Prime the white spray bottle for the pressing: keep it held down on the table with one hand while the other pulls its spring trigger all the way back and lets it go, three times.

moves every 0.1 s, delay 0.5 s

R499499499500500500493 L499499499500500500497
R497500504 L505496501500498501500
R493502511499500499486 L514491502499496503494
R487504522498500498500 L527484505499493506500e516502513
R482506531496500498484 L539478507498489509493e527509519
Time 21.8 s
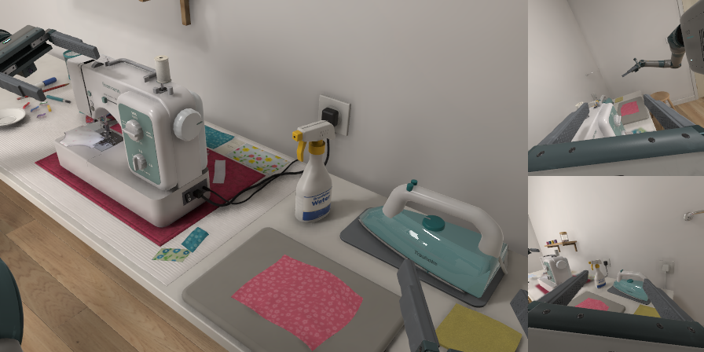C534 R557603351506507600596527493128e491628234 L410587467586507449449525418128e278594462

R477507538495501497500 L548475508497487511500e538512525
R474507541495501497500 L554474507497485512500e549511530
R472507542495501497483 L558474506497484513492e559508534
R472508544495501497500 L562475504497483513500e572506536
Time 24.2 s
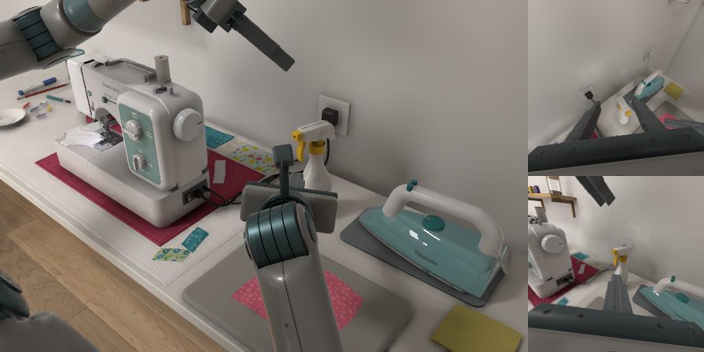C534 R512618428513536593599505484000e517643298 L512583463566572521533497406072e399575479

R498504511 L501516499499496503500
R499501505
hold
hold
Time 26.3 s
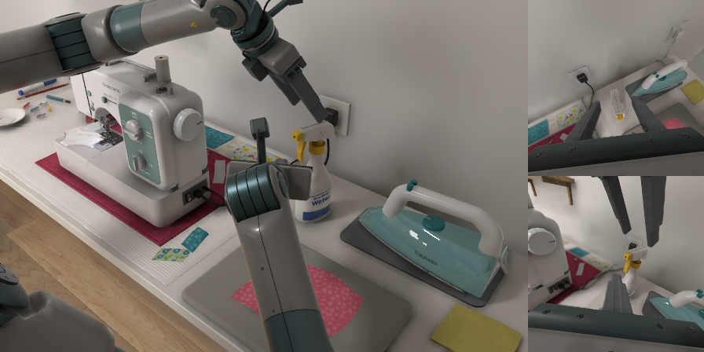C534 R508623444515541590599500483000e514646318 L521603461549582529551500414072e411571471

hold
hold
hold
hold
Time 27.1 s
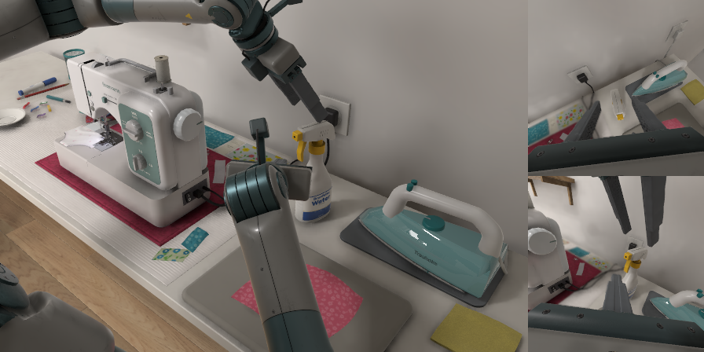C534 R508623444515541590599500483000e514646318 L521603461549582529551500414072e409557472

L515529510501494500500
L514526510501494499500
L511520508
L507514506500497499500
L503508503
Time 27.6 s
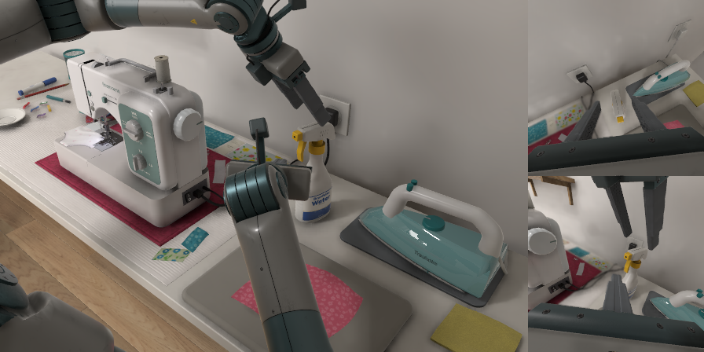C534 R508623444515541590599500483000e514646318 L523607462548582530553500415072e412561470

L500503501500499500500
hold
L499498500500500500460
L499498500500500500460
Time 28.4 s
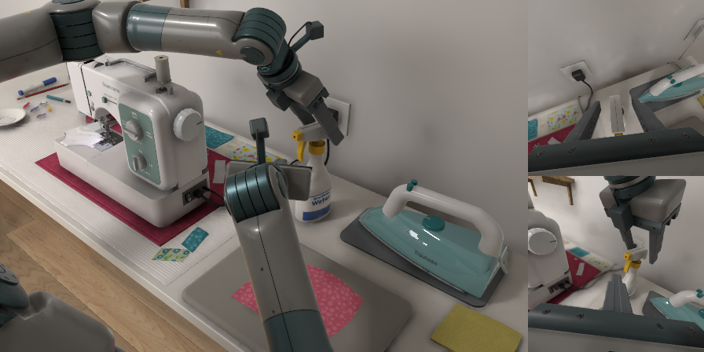C534 R508623444515541590599500483000e514646318 L529618466546582534559500420072e416566467

L499499500
L499501500
L499504500
L498506500
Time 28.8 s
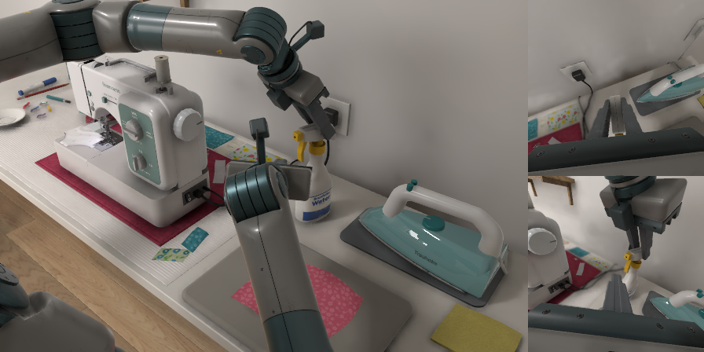C534 R508623444515541590599500483000e514646318 L529618466546582534559500420024e416566467

L499508500
hold
L499509500
hold
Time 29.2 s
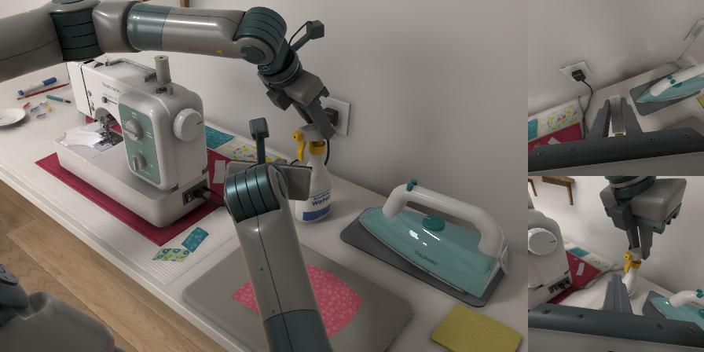C534 R507623444515541590599500483000e514646318 L529618466546582534559500420024e417566467

hold
R500503507
R502506513
R505510520
R509510523
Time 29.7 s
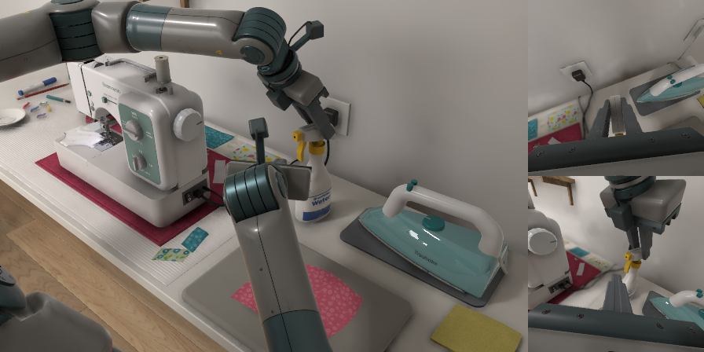C534 R507623444515541590599500483000e514646318 L529618466546582534559500419024e417566467

R512508522
R514505520
R516502516
R517500514
R516499512
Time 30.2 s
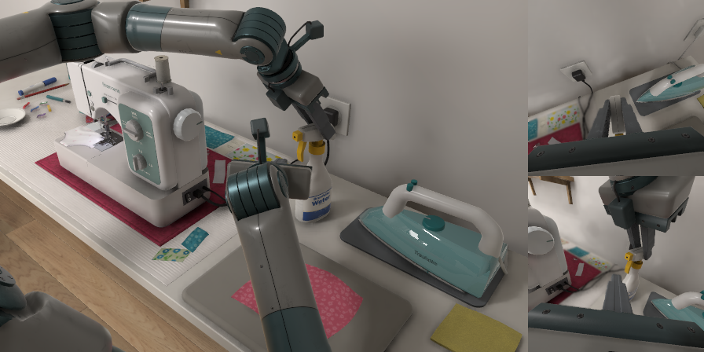C534 R508626449515541590599500484000e513647321 L529618466546582534559500419024e417566467

R514499511
R512498509
R510498508
R508498505501501499500 L498509498500500500500
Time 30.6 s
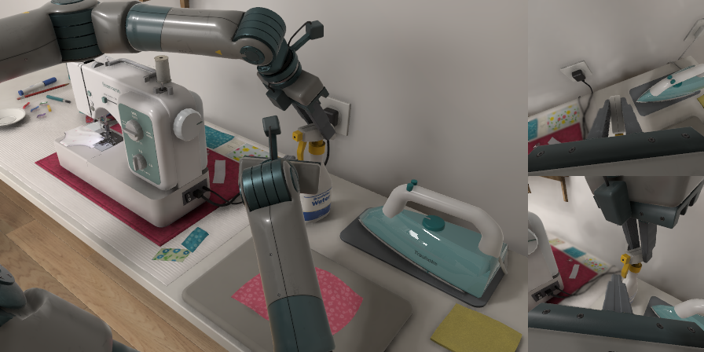C534 R513628455515541590599500484000e514646324 L529618466546582534559500419024e417566467

hold
hold
hold
R500499500
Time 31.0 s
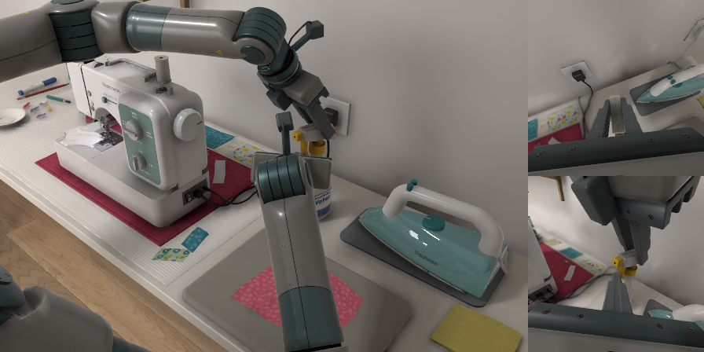C534 R517628458514541590599501484000e515644326 L530618467546582534559500420024e417567467

R495499496
R489498491
R485498489
R487498490e497503495
R490499493 L497509498
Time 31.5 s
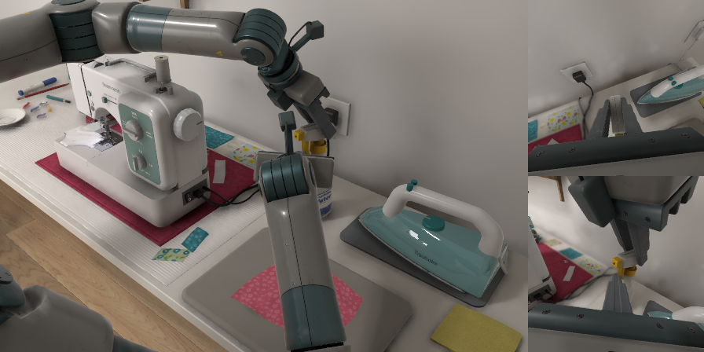C534 R518628458514541590599501485000e515644325 L530618467547581535560500420024e417567467

R494500496
hold
R501500501
R504499504
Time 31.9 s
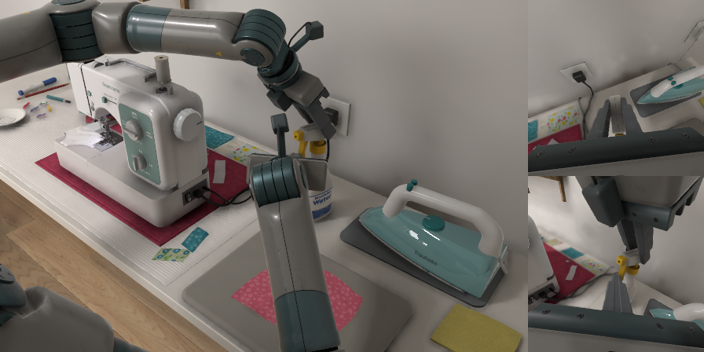C534 R514628456515541590599500484000e513646324 L530618467547581535559500420024e416567467

R509499507
R511499509
R513499510
R513499510
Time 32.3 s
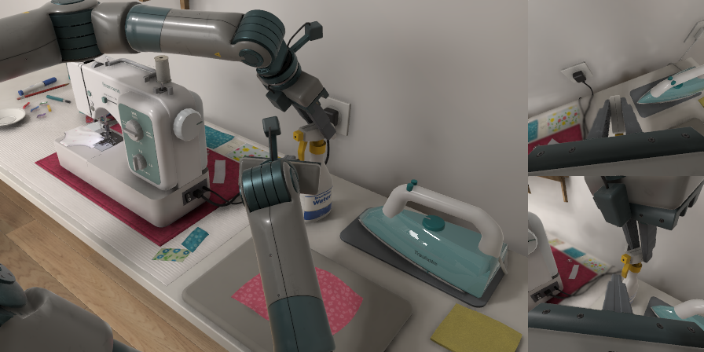C534 R512628454515540590599500483000e513646323 L530618467547581535559500420024e416566467

R512499509
R510498507
R507498505
R505498504
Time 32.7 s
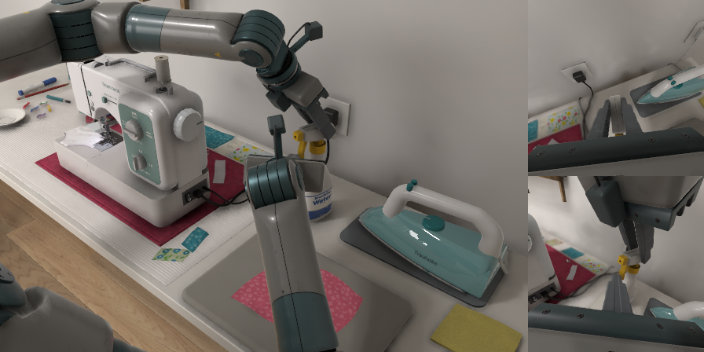C534 R515628456515541590599500484000e514645324 L530618467547581535559500420024e416566467

R500499500
R495499496
R489498492
R485498489
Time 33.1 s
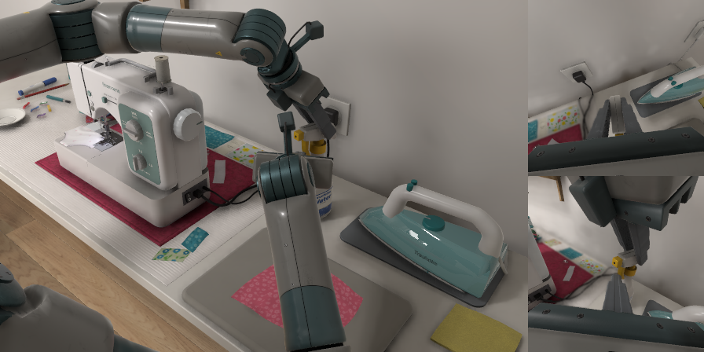C534 R517628458514541590599501484000e515644325 L530618467547581535559500420024e417567467

R487499491
R489500493
hold
hold
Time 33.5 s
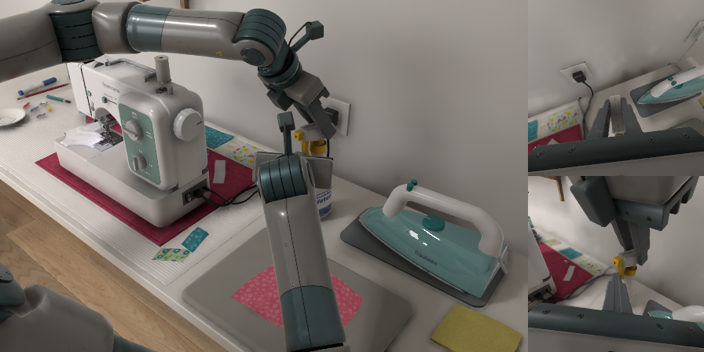C534 R516628457514541590599500484000e514645324 L530618467547581535559500420024e416566467

R501499501
R504499504
R509499507
R512500509
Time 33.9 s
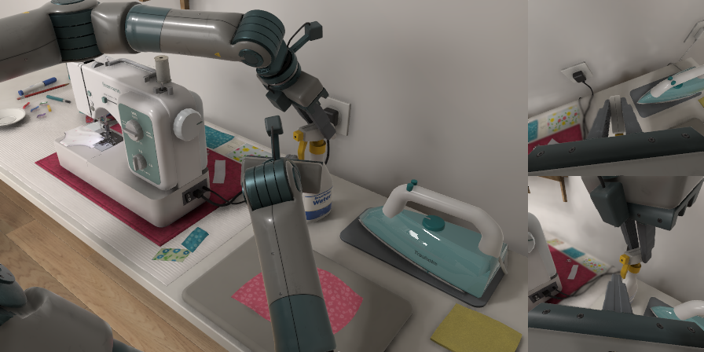C534 R512628454515540590599500483000e513647323 L530618467547581535559500420024e416566467

R513499510
R513499510
R512499509
R510498507
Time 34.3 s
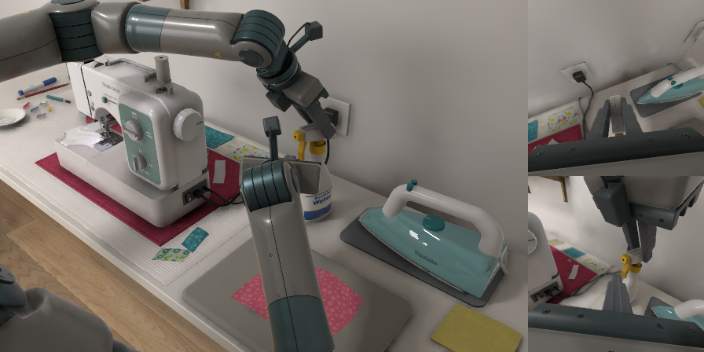C534 R513628455515540590599500483000e513646324 L530618467547581535559500420024e416566467

R507498505
hold
hold
R500499500
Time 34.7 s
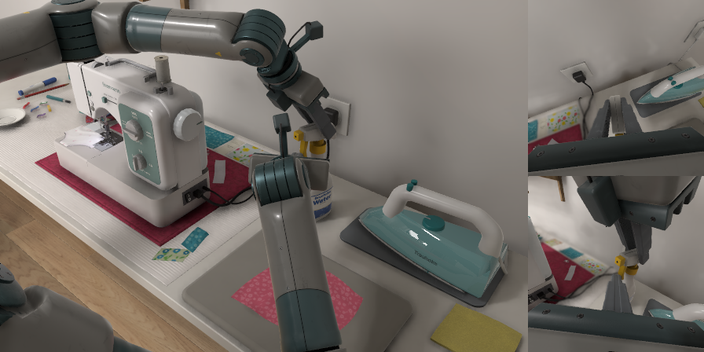C534 R517628458514541590599500484000e514644325 L530618467547581535559500420024e416566467

R495499496
R489499492
R485498489
R485499489e497504495
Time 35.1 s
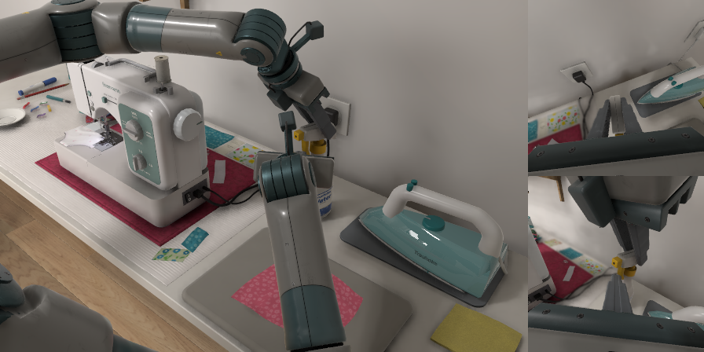C534 R518628458514541590599501485000e515644325 L530618467547581535560500420024e417567467

R487499490
R490498488
R493496484 L498508498
R495494480 L497504498
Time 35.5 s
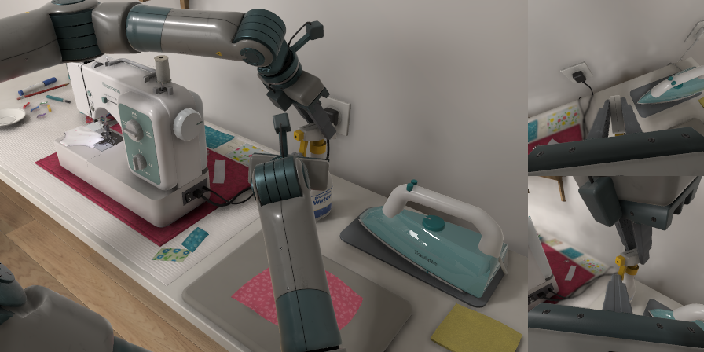C534 R515628456515541590599500484000e513646324 L530618467547581535559500420024e416566467

R495493478500500500520 L497500498498500502540
R495493477 L497499498498500502540
R494493476500500500525 L498497499499500501540
R494492476 L498496499500500500516
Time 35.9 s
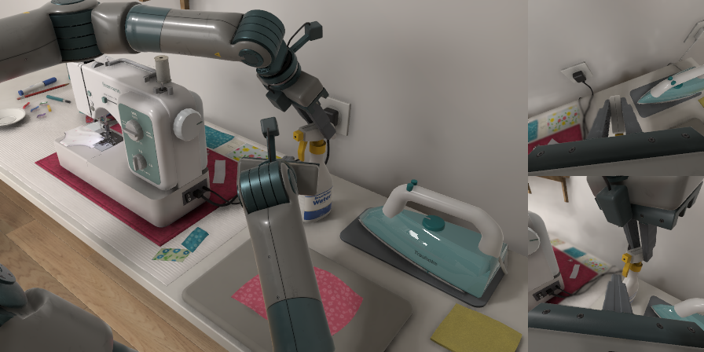C534 R511627452515540590599500483000e513646321 L530618467547581535559500420024e416566467

R494493476500500500520
R495493478
R495494480500500500519 L498497500
R496495482 L495491498
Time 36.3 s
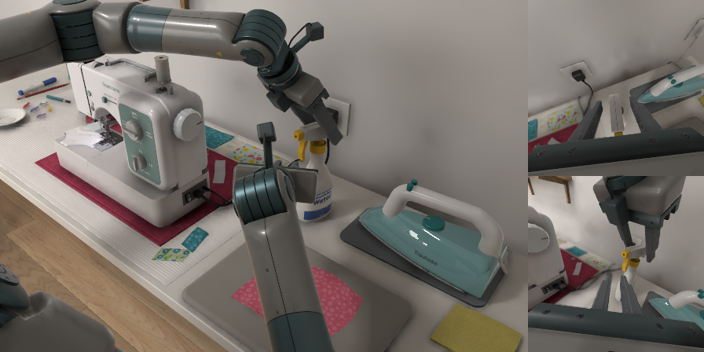C534 R510625444515540590599500483041e514646315 L529618466546582534559500420065e416566467

R496495484 L492482495
R496495486 L486469491
R496496488 L482458487
R497497490 L478451485e490468504
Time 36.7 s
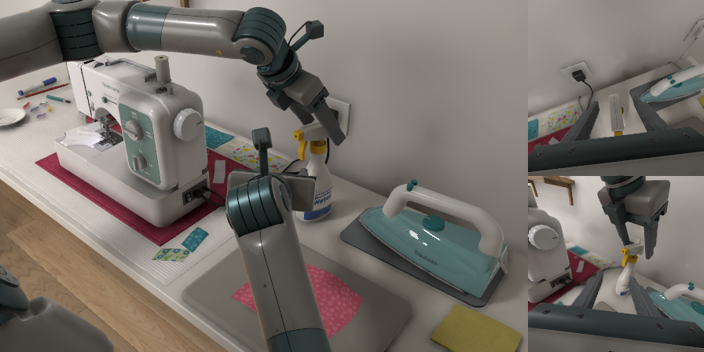C534 R508623436515540590599500483080e515646309 L529618466546582534559500420080e416566467

R497497492 L478449484e490468503
R498497494 L480455487
R498497496 L484464489
L490479493
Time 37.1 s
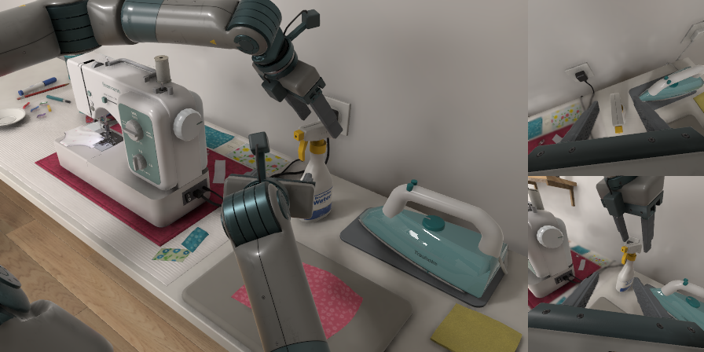C534 R508622431515540590599500483080e516645305 L526609464546582534559500420080e414561468

R499499499
hold
hold
hold
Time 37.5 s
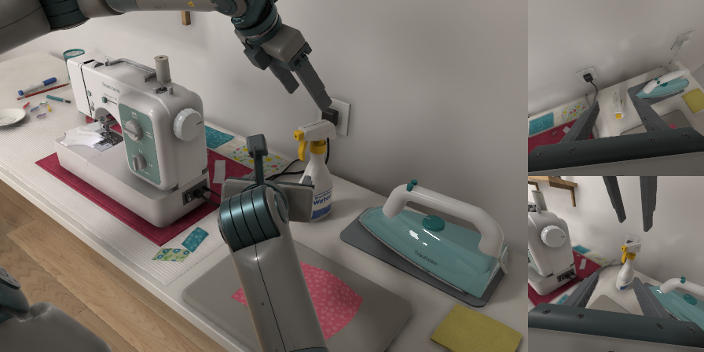C534 R507621429515540590599500483080e516645303 L519594459547582534559500420080e411551469

hold
hold
hold
hold
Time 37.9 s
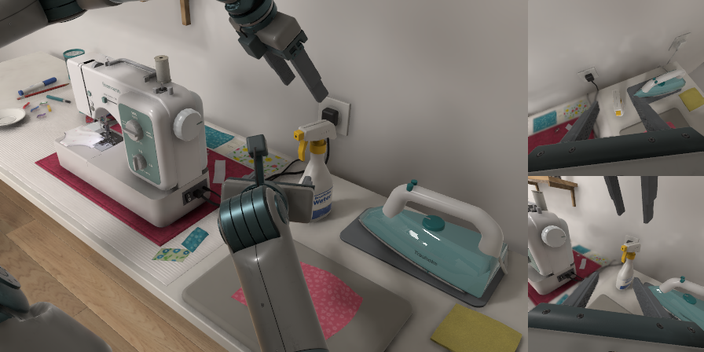C534 R507621429515540590599500483080e516644303 L519591458546582534559500420080e411549469

hold
hold
hold
hold
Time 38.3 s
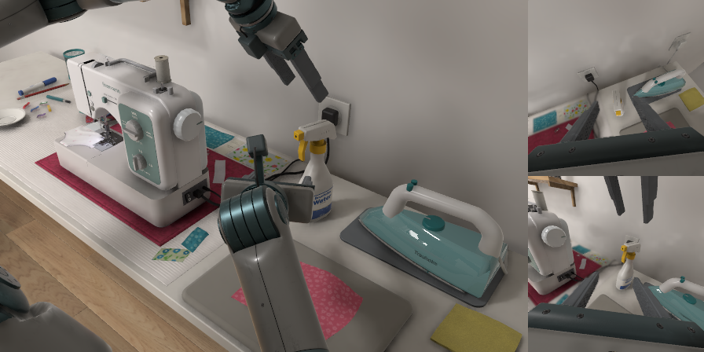C534 R507621429515540590599500483080e516644303 L518591458546582534559500420080e411549469

hold
hold
hold
hold
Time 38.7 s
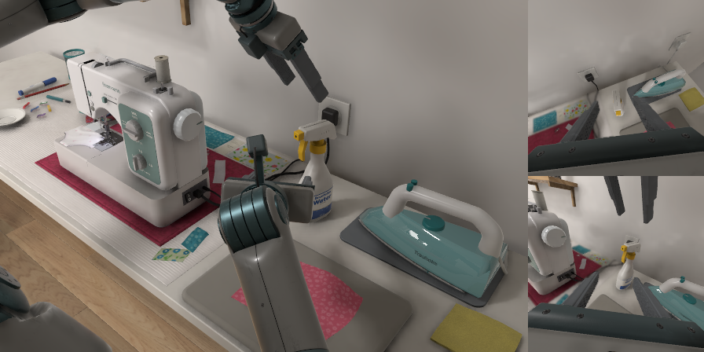C534 R507621429515540590599500483080e516644303 L518591458546582534559500420080e411549469

done
